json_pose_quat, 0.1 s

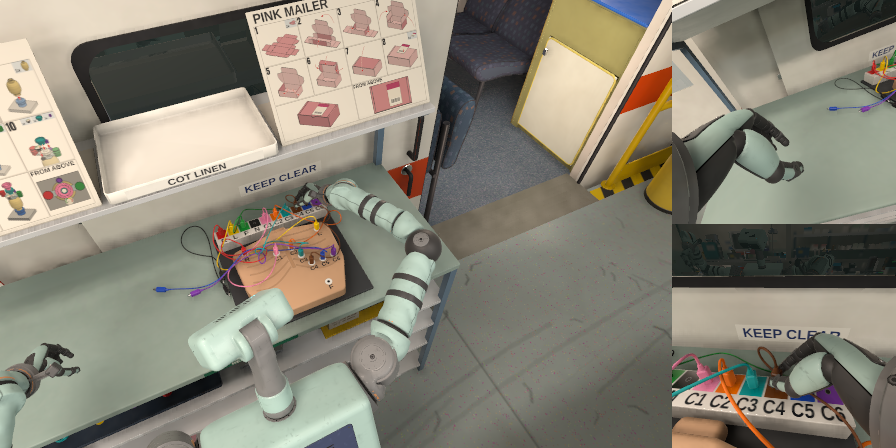R 742 -281 78, 21 68 -70, 96 -28 1, 0, tips 14 32 104, 13 50 106, 6 37 53. L 427 364 200, 9 -42 -91, -98 -20 0, 16, tips 13 -19 104, 13 -59 105, 5 -36 62. Base. Camera -170 14 1096, 58 -28 -76, -44 -90 -2
{"right": {"position": [0.742, -0.281, 0.078], "rotation": [0.228, -0.737, -0.555, -0.311], "gripper": 0.000, "thumb": [0.014, 0.032, 0.104], "index": [0.013, 0.050, 0.106], "middle": [0.006, 0.037, 0.053]}, "left": {"position": [0.427, 0.364, 0.200], "rotation": [0.137, 0.757, -0.616, 0.168], "gripper": 0.016, "thumb": [0.013, -0.019, 0.104], "index": [0.013, -0.059, 0.105], "middle": [0.005, -0.036, 0.062]}, "base": [0.000, 0.000, 0.000]}

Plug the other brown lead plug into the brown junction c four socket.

{"right": {"position": [0.741, -0.280, 0.070], "rotation": [0.229, -0.738, -0.555, -0.308], "thumb": [0.019, 0.070, 0.079], "index": [0.022, 0.011, 0.079]}, "left": {"position": [0.428, 0.363, 0.200], "index": [0.012, -0.059, 0.105], "middle": [0.005, -0.037, 0.062]}}
